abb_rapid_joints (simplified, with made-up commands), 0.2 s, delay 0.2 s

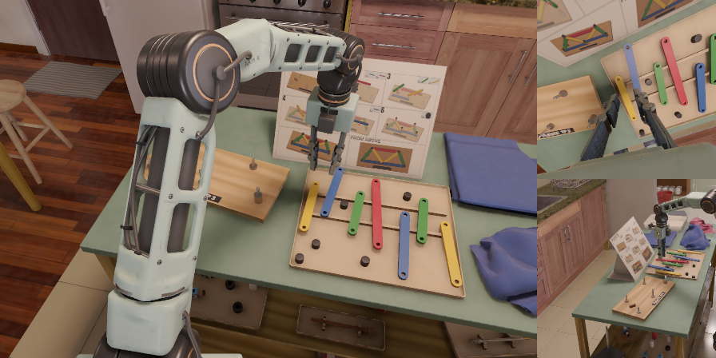R joints 9 38 -32 80 21 68 -23, 519 -278 125, -1 0 -100, -35 -94 0, 33. Torso joints 271. Base. Camera -128 -148 748, 69 0 -72, 0 -100 0
MoveAbsJ [9.0,38.3,-32.1,80.3,20.8,67.7,-23.3], v10, fine, tool0;
g_MoveTo 33.2;
Set_torso [271.2];
Set_base [0.0,0.0,0.0];

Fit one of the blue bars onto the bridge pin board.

MoveAbsJ [13.5,44.4,-30.3,76.3,22.8,65.1,-25.6], v150, fine, tool0;
Set_base [-0.1,0.0,0.0];
